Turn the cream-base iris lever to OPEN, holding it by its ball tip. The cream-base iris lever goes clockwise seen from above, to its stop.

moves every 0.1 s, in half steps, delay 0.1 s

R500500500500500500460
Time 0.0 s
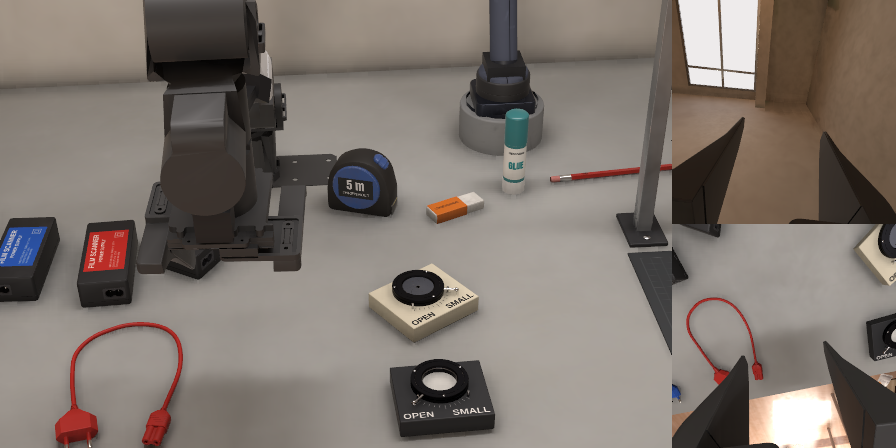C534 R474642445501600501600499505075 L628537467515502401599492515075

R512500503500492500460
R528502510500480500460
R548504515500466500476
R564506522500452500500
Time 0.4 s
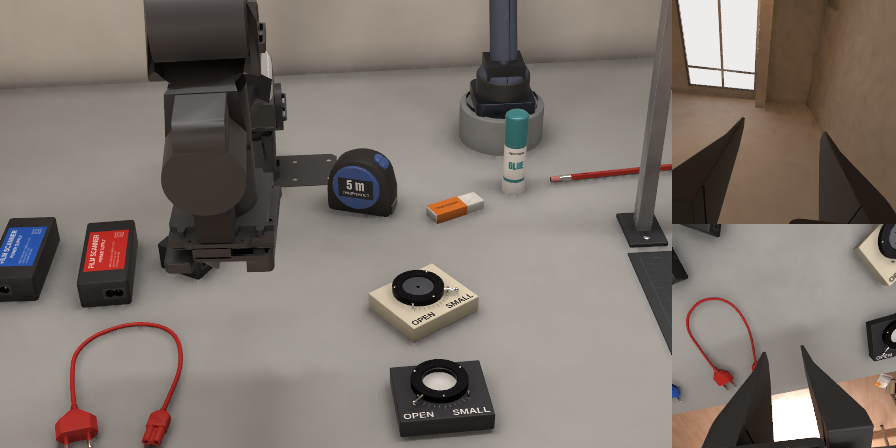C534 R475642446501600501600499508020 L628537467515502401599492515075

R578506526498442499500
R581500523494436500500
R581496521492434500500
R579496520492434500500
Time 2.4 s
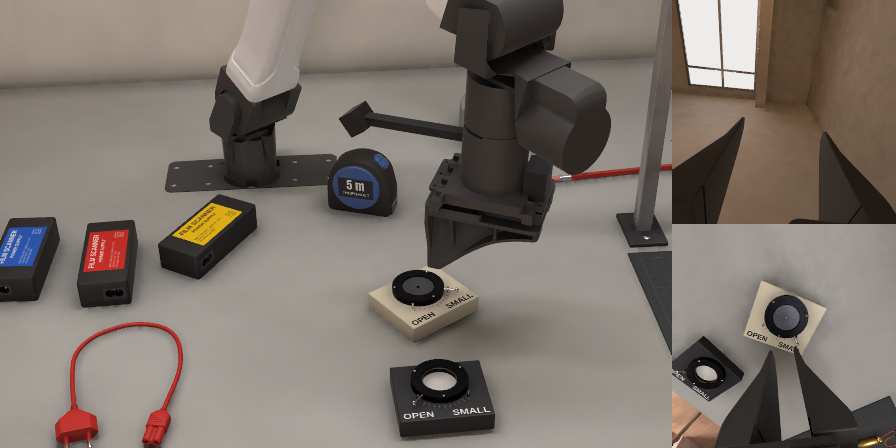C534 R521654461501600500524499597020 L628537467515502401599492515075

R504524493
hold
hold
R510524503500492500500
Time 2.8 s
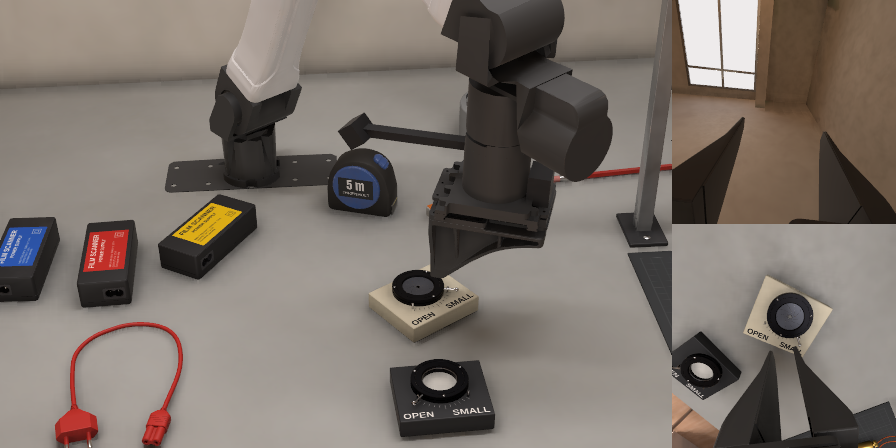C534 R522655461502600500521500598020 L628537467515502401599492515075

R524532511501488496500
R530544519499486496500
R534550526501484496500
R532546528501484496500
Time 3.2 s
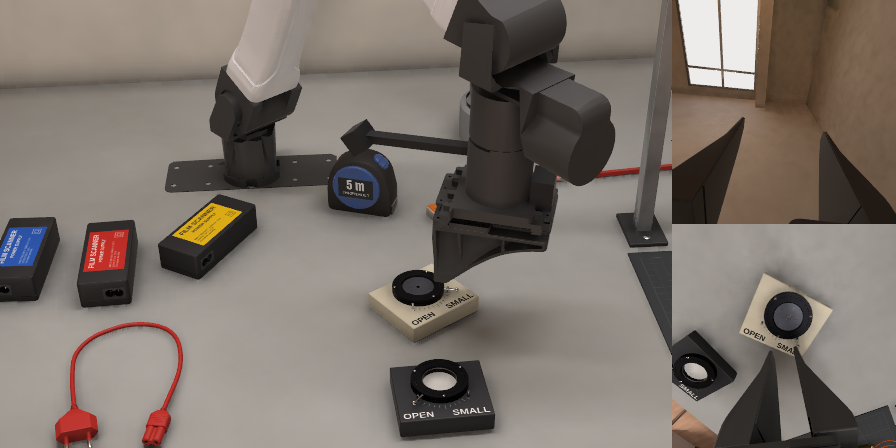C534 R524658462502600500518500598020 L628537467515502401599492515075

R525538522501486496500
R519528514
hold
hold
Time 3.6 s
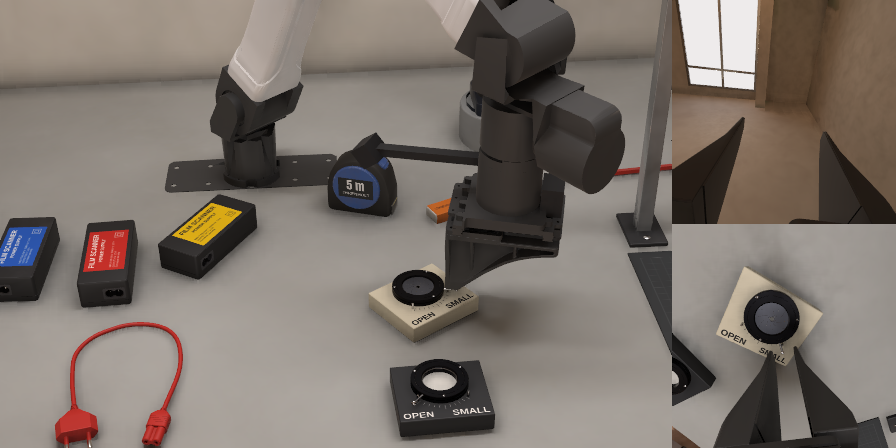C534 R526662465503600500514499599020 L628537467515502401599492515075

hold
R507512504
R507516504501496498500
R510522503499496498500
R509524505
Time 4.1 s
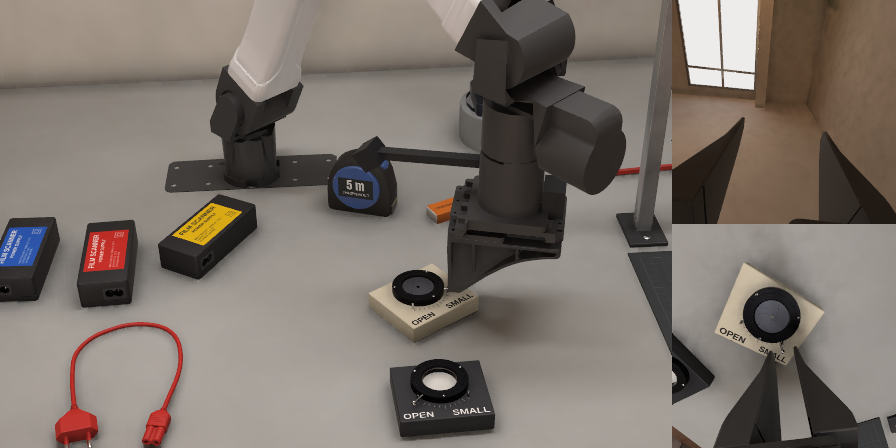C534 R526662464504600499513500599020 L628537467515502401599492515075

R507524504
hold
hold
hold
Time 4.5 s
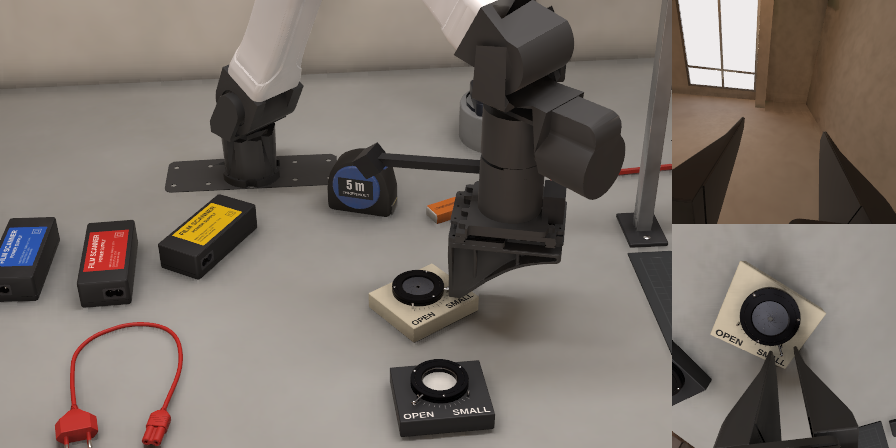C534 R527664464504600499513501599020 L628537467515502401599492515075

hold
R505510505502496501497
hold
R503510505502496501497
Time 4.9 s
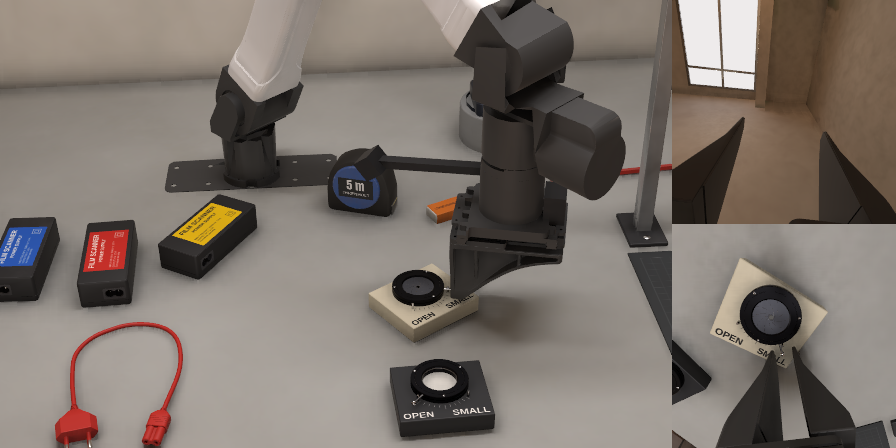C534 R527664464505600498513501599017 L628537467515502401599492515075

hold
R503510505502496501497
hold
R503510505502496501497
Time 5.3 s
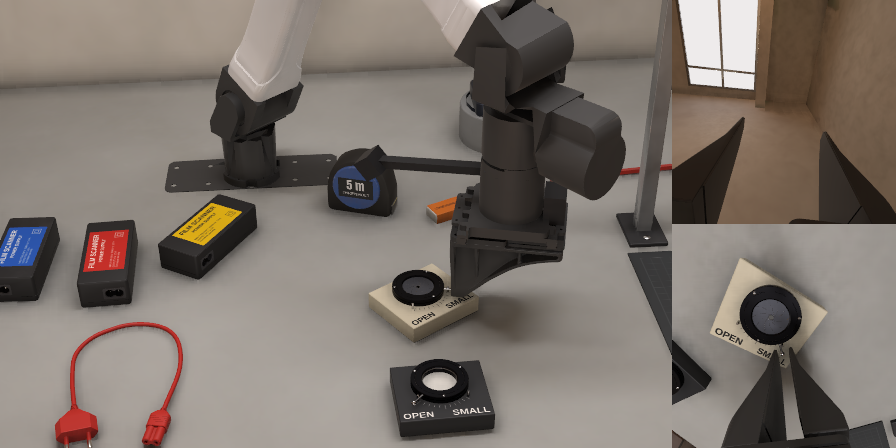C534 R527664464505600498513501599012 L628537467515502401599492515075

hold
R503510505502496501497
hold
R503510505502500501500
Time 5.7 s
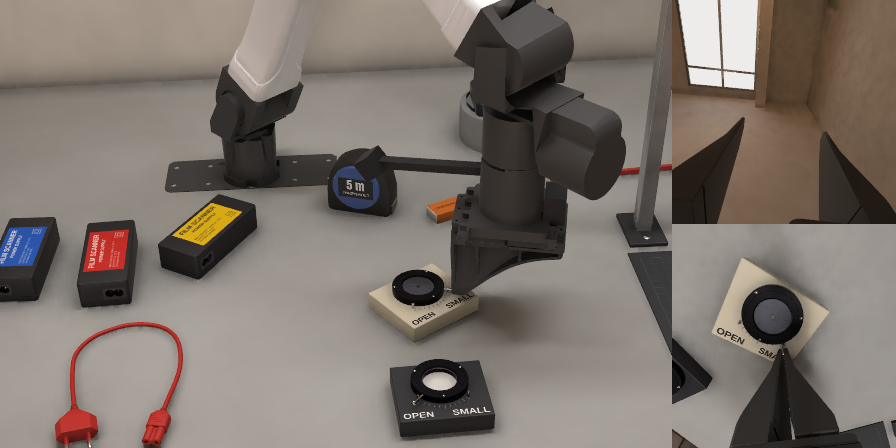C534 R527664464505600498513502599003 L628537467515502401599492515075

R497508497502514501500
R492506485501530502500
R489506478499546504500
R491506473499560502500
R492506471501570502500
R492504471499574502500
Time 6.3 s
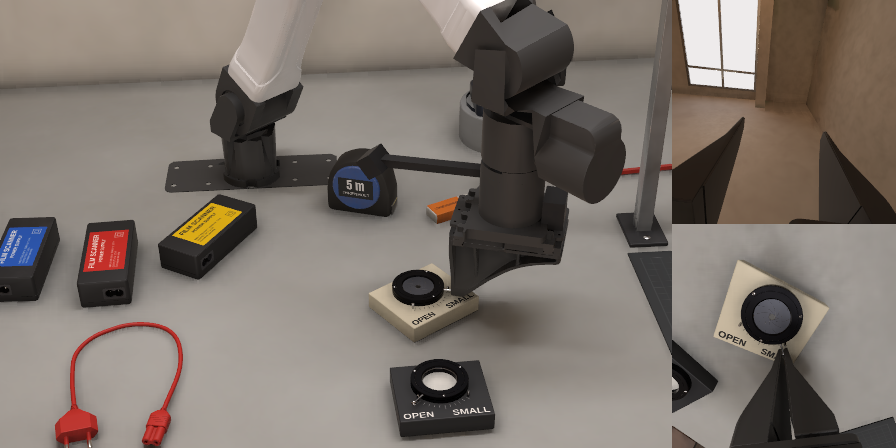C534 R526664462504600498526501596003 L628537467515502401599492515075

R490504470499576502500
R490504470499576502500
R490504470499576502500
R489504472499576502500
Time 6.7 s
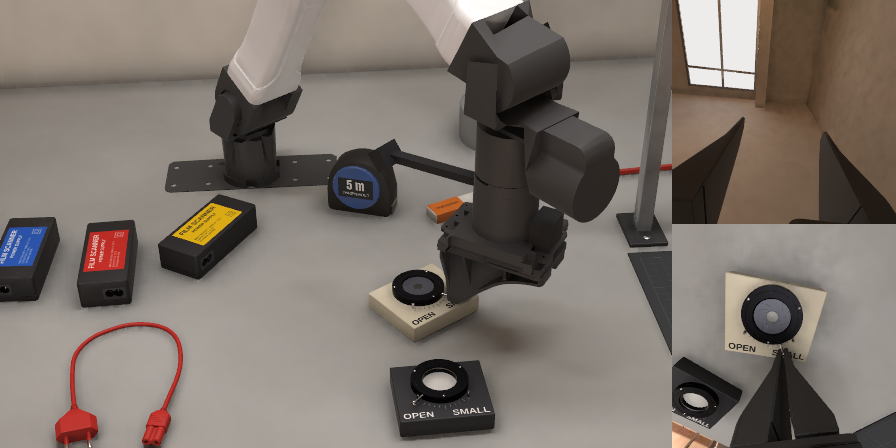C534 R524664460503600498553500585003 L628537467515502401599492515075

R489502472500576500500
R488504476500576500500
R488508484502576499500
R487512494506576500500
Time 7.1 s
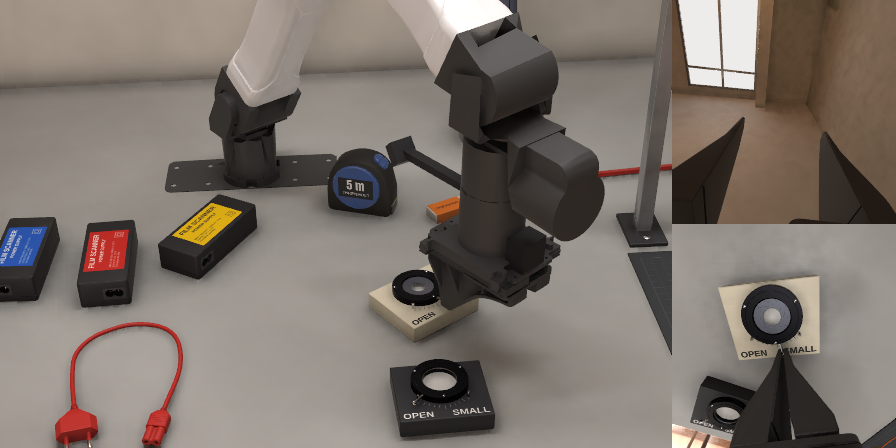C534 R522664458502600498575500566003 L628537467515502401599492515075

R489500495505574497500
R490488493502574494500
R485486487497574495500
R480486482495576496500
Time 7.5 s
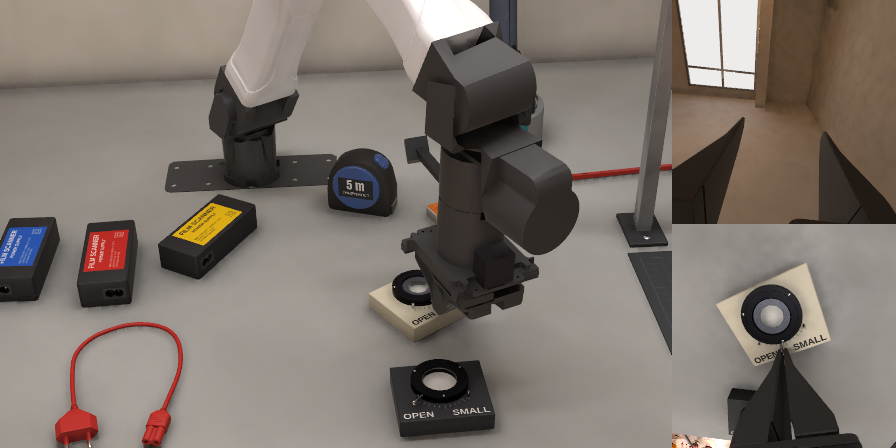C534 R520664456502600499589499545003 L628537467515502401599492515075

R478488481492576498500
R476488483492576498500
R475488487492574500500
R472490490494572500500
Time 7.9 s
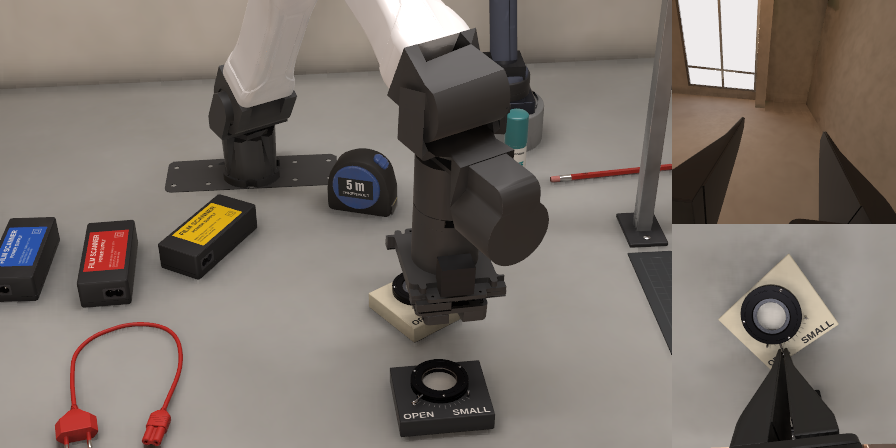C534 R516664455501600499599499514003 L628537467515502401599492515075

R473490492494562500500
R477490494494550500500
hold
hold
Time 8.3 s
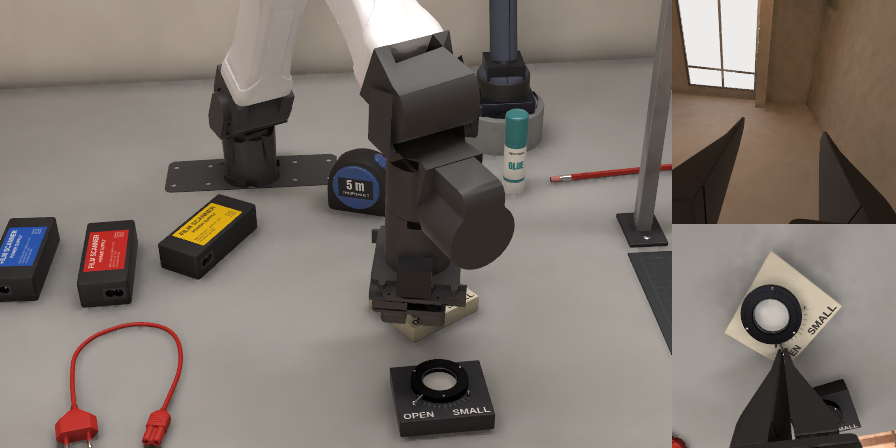C534 R514664455500600499599500489003 L628537467515502401599492515075

R490490493
hold
hold
R492490492493506502537
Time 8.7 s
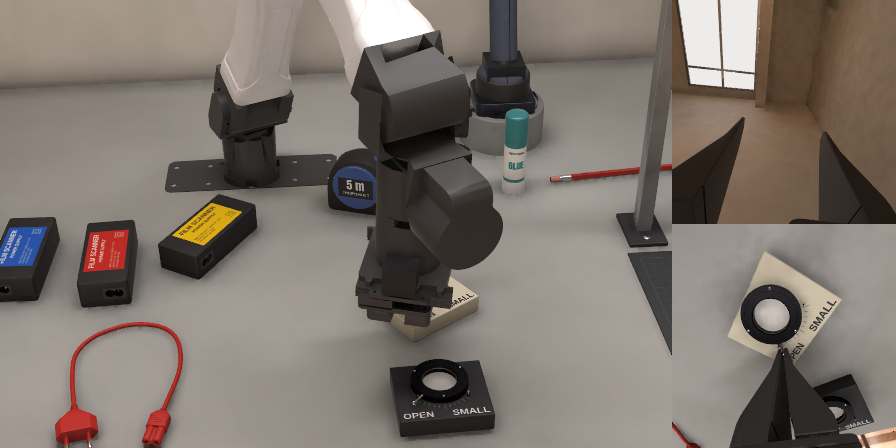C534 R513664456500600499599500484003 L628537467515502401599492515075

hold
hold
hold
R496478493
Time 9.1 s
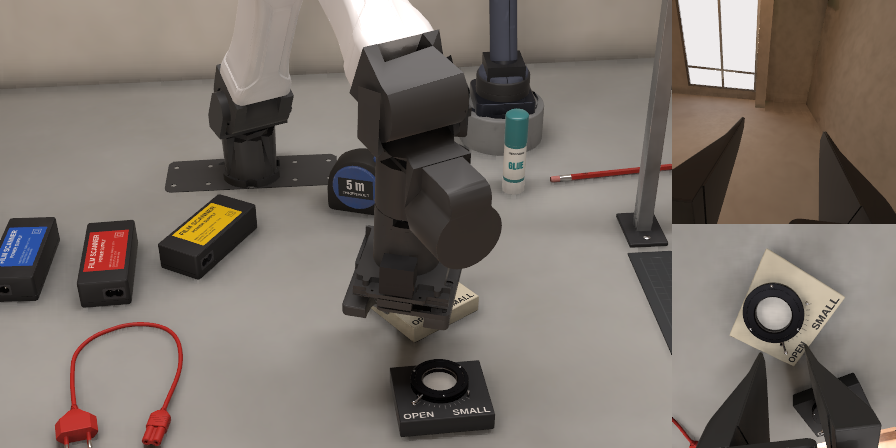C534 R513664456499600499599501483040 L628537467515502401599492515075

R496450493494504498500
R496412493
R498366493
R498330491
R495314496
R489334511
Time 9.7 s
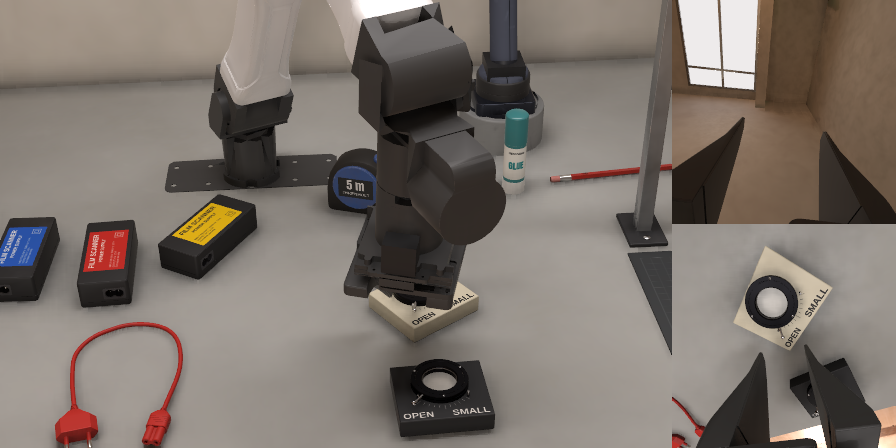C534 R514652453501600496599499483040 L628537467515502401599492515075

R483382524
hold
hold
hold
